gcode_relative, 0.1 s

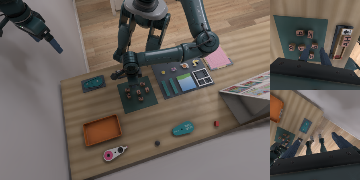R 568 -103 1104, 0 0 -100, 0 -100 0, 110. L 458 209 853, -1 0 -100, -79 -61 0, 34. Base. Camera 707 397 1532, -30 -22 -93, -50 87 -4

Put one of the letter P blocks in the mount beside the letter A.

G4 P0
